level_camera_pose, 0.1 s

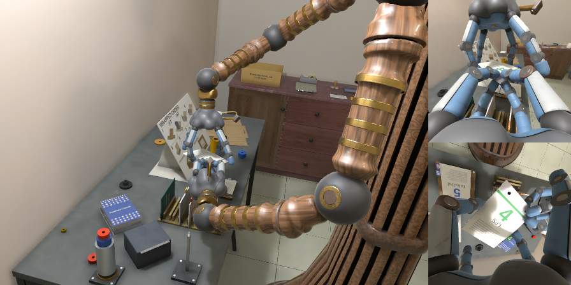R 19 649 1139, 5 97 -24, -73 -12 -67, 101, tips 0 -60 179, 129 0 170, 0 60 179, -129 0 170. L 27 652 1065, -1 0 100, 71 -71 0, 11, tips 0 16 177, 14 2 177, -1 -14 176, -15 -1 177. Base. Camera 878, 3 46 89, 100 -7 0
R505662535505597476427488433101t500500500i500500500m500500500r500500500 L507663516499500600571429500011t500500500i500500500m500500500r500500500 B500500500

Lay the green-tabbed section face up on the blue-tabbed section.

R505662536505597476426488434086t500503500m500494499 L507663516499500600571429500025t500507502i509498501m501492501r491502502
